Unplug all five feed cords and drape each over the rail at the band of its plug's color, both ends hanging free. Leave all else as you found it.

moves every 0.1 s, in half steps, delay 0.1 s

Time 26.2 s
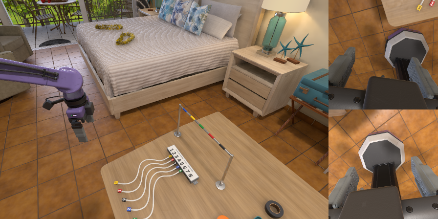C539 R427636268500600500508500400094e400544198 L427627373500600500508500400094e371534324

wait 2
R500502500e505492502 L500502500e505492502
Re508484506 Le509482504
Re513476510 Le515474505
Re517472512 Le519468506
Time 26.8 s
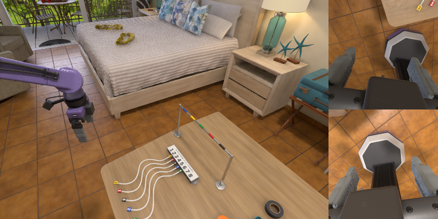C539 R427636268500600500508500400094e400543198 L427627373500600500508500400094e371533324

Re518468513 Le520464509
Re518466514 Le522462510
Re518466514 Le522462510
Re518470514 Le522466510
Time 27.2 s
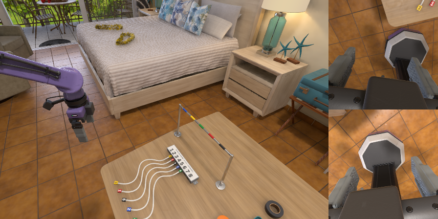C539 R427636268500600500508500400094e404538201 L427627373500600500508500400094e375527326

R500498500e515474511 L500498500e517472510
Re509482509 Le513480506
hold
hold
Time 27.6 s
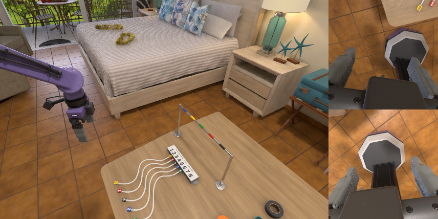C539 R427636268500600500508500400094e406533203 L427627373500600500508500400094e379521327

hold
B501500498
B509500488
B521499470
B534499453
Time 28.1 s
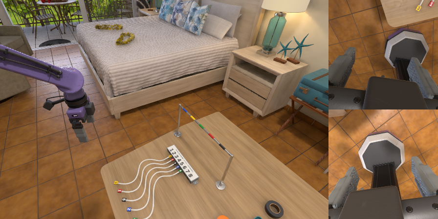C539 R427636268500600500508500400094e407532203 L428627372500600500508500400094e381521327

R510504496 L513502494 B541498444
B543498441
R501500496 B538498447
B528499462
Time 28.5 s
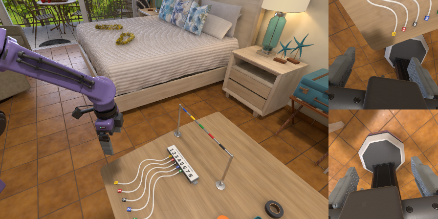C539 R439636256500600500494500400094e410532193 L456627359500600500494500400094e403521320

B514500481
hold
R493496507 L491498506
R497498506 L495500505
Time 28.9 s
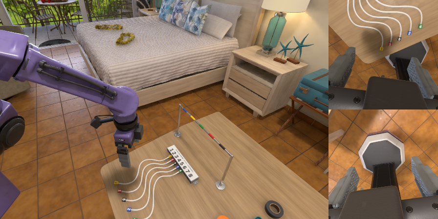C539 R447636246500600500484500401094e411532188 L473627347500600500484500401094e414521315

hold
hold
hold
hold
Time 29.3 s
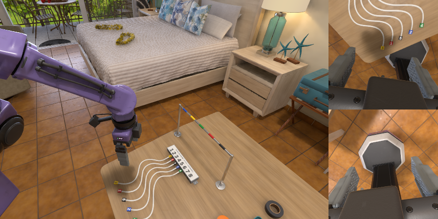C539 R446636247500600500485500401094e411532188 L472627348500600500484500401094e414521315

hold
hold
hold
L521524518500488500481
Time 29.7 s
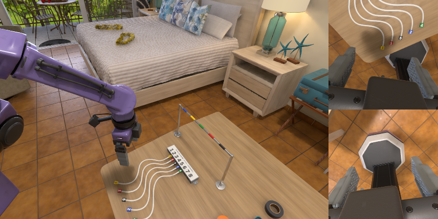C539 R446636247500600500485500401094e411532188 L472627348500600500484500401094e414521315

L541548540500474500462
L562572560500462500500
L573580568500458500482
L576586571500456500500
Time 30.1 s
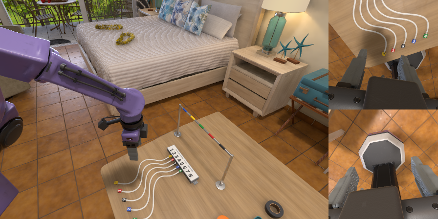C539 R446636247500600500485500401094e411532188 L476632352500600500494500400056e424525320

L576586571500454498481
L574584573502454498500
L574584571502454498495e583592544
L574588571502458498500e575600545
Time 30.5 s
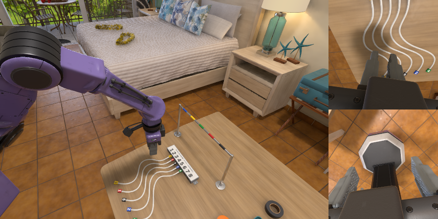C539 R446636247500600500485500401094e411532188 L492650367499600499525500403019e443538329

L573590565500462498500e565604547
L563582553500474498500
L550568538500486498500
L529546520
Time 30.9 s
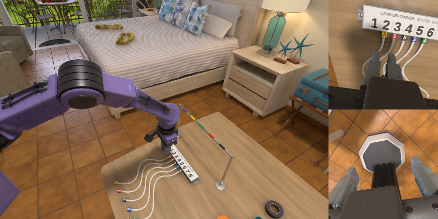C539 R447636247500600500485500401094e411532188 L505666378499600499548500412014e455556338

L513526506
hold
hold
hold
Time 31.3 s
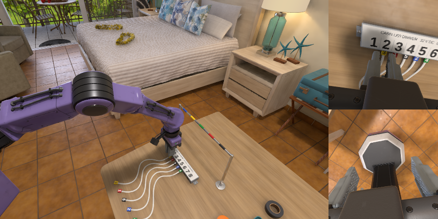C539 R446636247500600500485500401094e411532188 L508672381499600500549500413014e458563341

hold
L493508497
L487516494
L487522494
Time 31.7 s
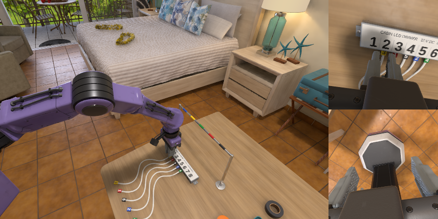C539 R446636247500600500485500401094e411532188 L508672381500600500549500413014e458563341

L494520497
L500520500
L500520500
L500516500
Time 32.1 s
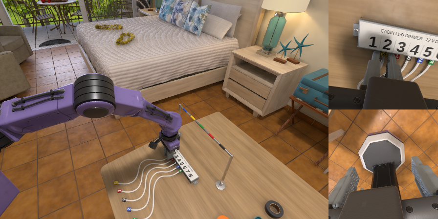C539 R446636247500600500485500401094e411532188 L507677380500600500549500413014e458565341

L498510500
L500504500
L500502500500502498486
L500502498
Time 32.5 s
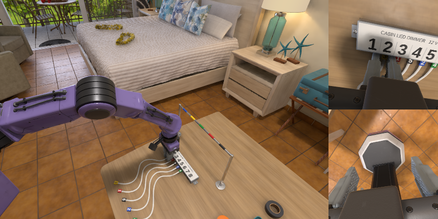C539 R446636247500600500485500401094e411532188 L507678380500600500549500413014e459566341

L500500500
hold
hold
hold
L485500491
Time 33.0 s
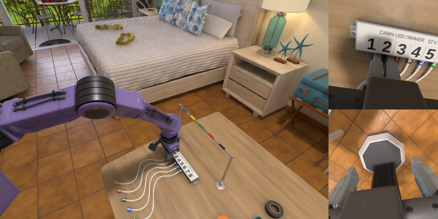C539 R446636247500600500485500401094e411532188 L507679380500600500548500413009e459566341

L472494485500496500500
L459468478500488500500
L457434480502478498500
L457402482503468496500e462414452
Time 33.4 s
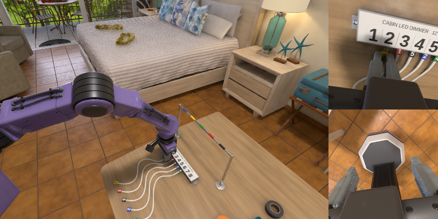C539 R447636247500600500485500401094e411532188 L504678378501600500550500413009e458562339

L454386483503462496500e451408446
L456380484501458494500e442410442
L454378483501458494500
L454378483501458494500
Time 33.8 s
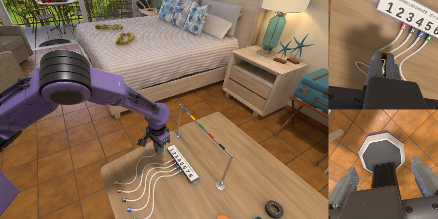C539 R446636247500600500485500401094e412532188 L495658374504600502568499427009e449545330

L454376485501458494500
L457376488501458494500
L463374489499458494500
L473372493499458492500e418454462
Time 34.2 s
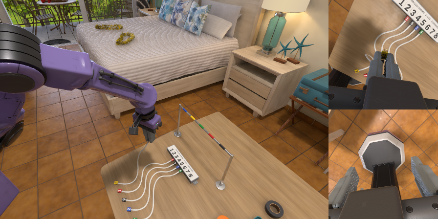C539 R446636247500600500485500401094e412532188 L487636372508600505585495448009e435532320

L482370501499458492500e422464469
L495368507500460490500e435472478
L505368515500462490500e444474494
L520370522500466488500e458478506
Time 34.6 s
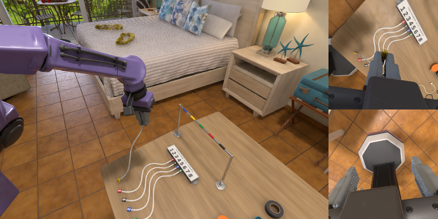C539 R446636247500600500485500401094e411532188 L483612371513599507595490471009e421525313

L529374528501468486500
L540378534501470486500
L550382538501472486500
L555384541501474486500e521500530
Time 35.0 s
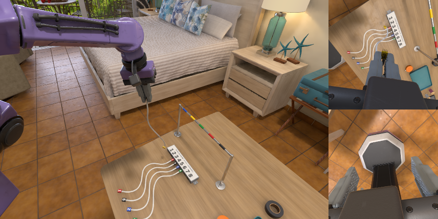C539 R446636247500600500485500401094e411532188 L488589376519598511598482492009e415522315

L557386543501474484500e531504530
L559388544501474484500
L559388544501474484500
L567392547502476480500
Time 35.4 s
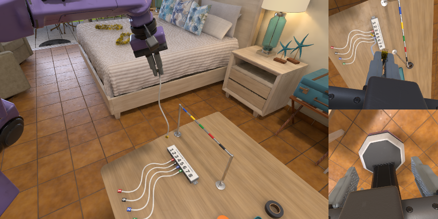C539 R446636247500600500485500401094e411532188 L498568383526596515596473508009e420522321

L572398552505476474500
L583418556506476469500
L589436559509478463500
L593462560512482459500
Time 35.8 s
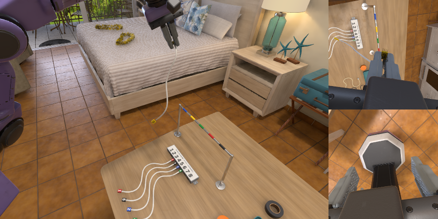C539 R446636247500600500485500401094e411532188 L510549392536591521589460522009e426524333

L589484557514486456500
L583516554514488458500
L572544548511490461500
L547580531507492475500
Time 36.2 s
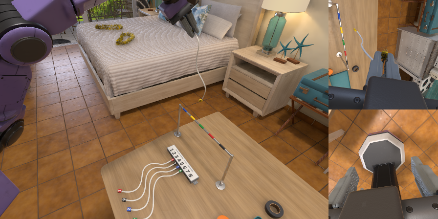C539 R446636247500600500485500401094e411532188 L525545402552580530576440527009e432528337

L522610514
L500628500500498498500
L491632494499500504500
L485632493497500506500e512512482
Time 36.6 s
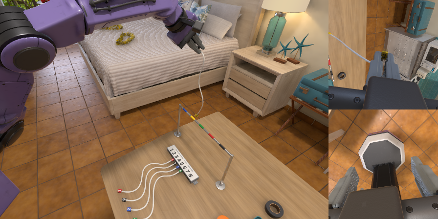C539 R446636247500600500485500401094e411532188 L533560407561571535565429528009e435529333

L487630492497500506500
L489618494497500506500
L491596494497500506500
L493558497
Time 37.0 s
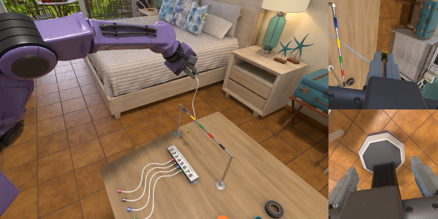C539 R446636247500600500485500401094e411532188 L530586406559573534567432529009e437532331

L494524497
hold
hold
hold
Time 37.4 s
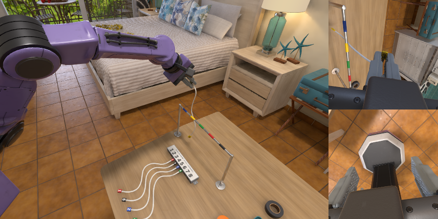C539 R446636247500600500485500401094e411532188 L529594405558574533568433530009e438532332

hold
L496500491
L488502479500500502500
L466506465494500511500
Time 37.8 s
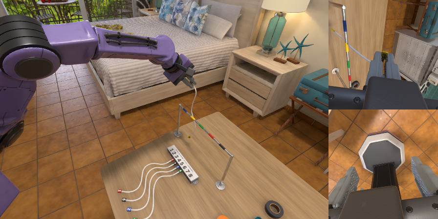C539 R446636247500600500485500401094e411532188 L529594405558574533568433530009e437532331

L441512456488500520500
L418526448484500530500
L405542444482500533500
L405564444482502529500
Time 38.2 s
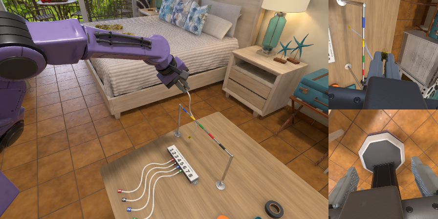C539 R446636247500600500485500401094e411532188 L522596399552580530573440532009e433529326

L412580447485502524500e483494470
L427596454490502519500
L442608461493504515500
L462618473498508512500
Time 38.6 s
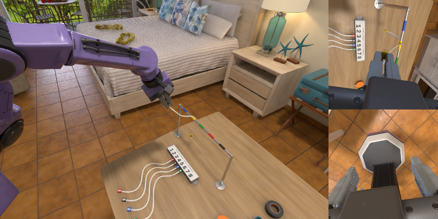C539 R446636247500600500485500401094e411532188 L504610388537590521583457536009e430528320

L481624484500514510500
L501624496505518507500
L519622508507520505500
L541612520507522503500
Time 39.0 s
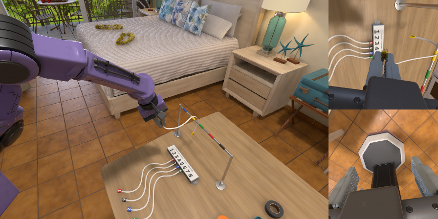C539 R446636247500600500485500401094e411532188 L499629384532593519587463532009e435531325

L555598531507520503500e567568557
L563576534506518501500e559568546
L557554533506514501500e547560533
L537528521e527536521
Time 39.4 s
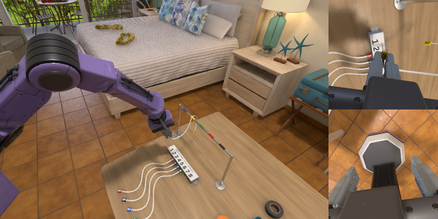C539 R446636247500600500485500401094e411532188 L508651389532593518592465517009e447542335

hold
L504498501
hold
hold
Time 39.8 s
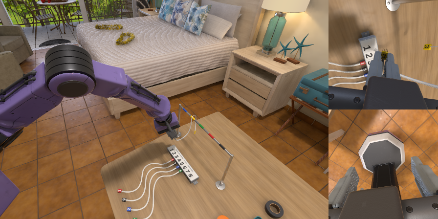C539 R446636247500600500485500401094e411532188 L513654391532593519593465514009e450547338

hold
hold
L499504494501510504514
L498508487502518509500
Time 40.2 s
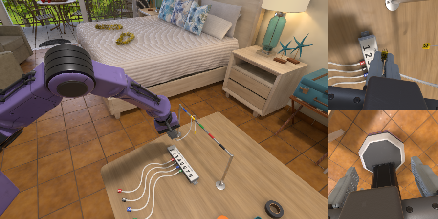C539 R446636247500600500485500401094e411532188 L513654391532593519593465514009e450547338

L496514479504528513500
L494518477505534515500
L495520475505538517500
L493520472505540517491
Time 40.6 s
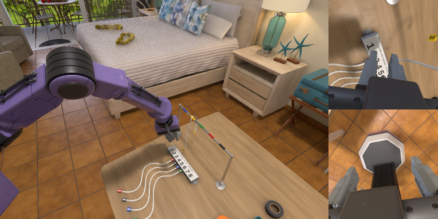C539 R446636247500600500485500401094e411532188 L513656389529594517595470501023e451548337

L493520472503540517500
L493520472503540517500
L495518475501538516500
L495520473501540516500
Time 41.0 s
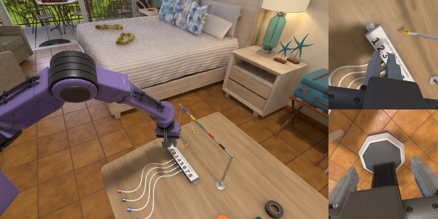C539 R446636247500600500485500401094e411532188 L511660383522597512595482473014e452550337

L495520473501540514500
L493520474501540514500
L494520477499540514500
L496522479497540514500
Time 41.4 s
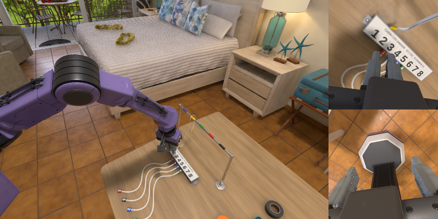C539 R446636247500600500485500401094e411532188 L510664378515599509586491450014e453552337

L497526485497540514500
L498530491497540514500e512528512
L496532497497540514500e514532515
L498534500496540511500e512532521
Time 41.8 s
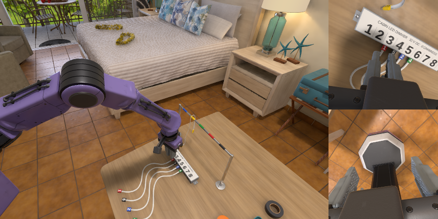C539 R446636247500600500485500401094e411532188 L510669375508600505571498429014e455556339

L498530500494536509500e510530522
L500526500495532507500e509528520
L498518502497520506500e506518513
hold
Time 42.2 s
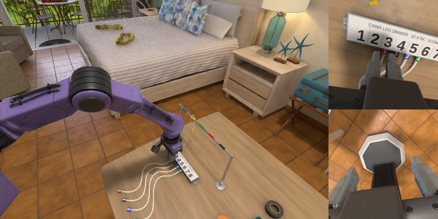C539 R446636247500600500485500401094e411532188 L509674375501600500552500415014e457561343

hold
hold
hold
L500508498
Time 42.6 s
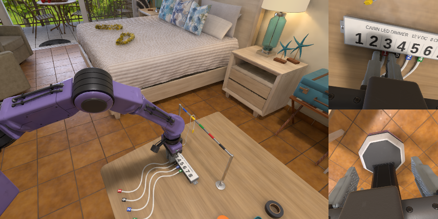C539 R446636247500600500485500401094e411532188 L509676375500600500549500413014e457562343

L500518498
L500518498
L500512500
hold
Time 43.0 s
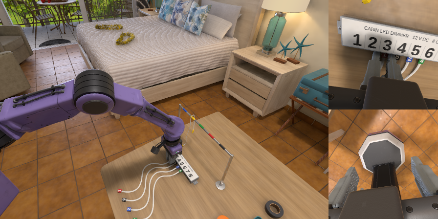C539 R446636247500600500485500401094e411532188 L509678375500600500549500413014e458564344

L500502500500500500486
hold
L502500500
hold
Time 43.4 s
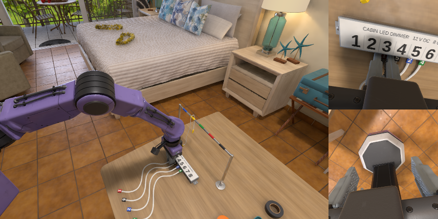C539 R446636247500600500485500401094e411532188 L509679375500600500549500413009e458565344

hold
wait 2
L487500492
L474494485500498500500
L459468478500490500500
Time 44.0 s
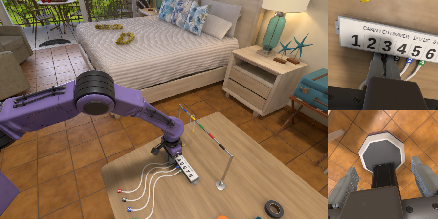C539 R447636247500600500485500401094e411532188 L509679375501600500549500413009e458564344

L456436475500480498500
L457404478503468494500
L459388480503462494500
L459380480503458494500
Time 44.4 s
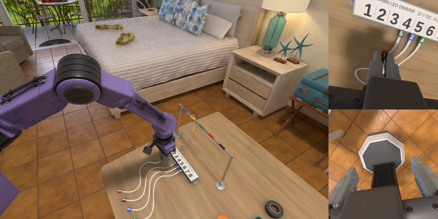C539 R446636247500600500485500401094e412532188 L502669371502600501558499419009e453552339

L459380480501458496500
L459378480501458494500e426424437
L459378480499458494500e421434434
L463376481499458494500
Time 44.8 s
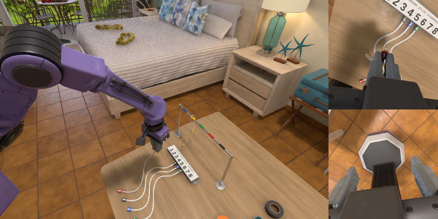C539 R446636247500600500485500401094e412532188 L494644367507600504579497439009e441535329

L469376482499458492500
L481374484499460492500
L494372489500460490500
L509370494500462490500
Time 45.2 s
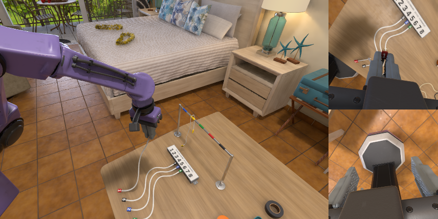C539 R446636247500600500485500401094e411532188 L489622364512599506592492461009e426526318

L523372498500462488500
L538374501500464488500e468486496
L552380506501468486500
L563384510501470486500
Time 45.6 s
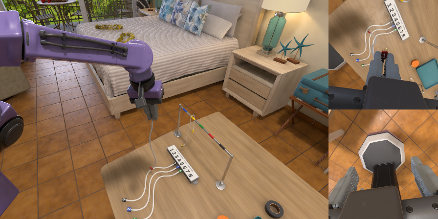C539 R446636247500600500485500401094e411532188 L492601363517598509597485481009e417523313

L571390513501472484500
L577392514501474484500
L579396515501476484500
L581394515501476484500
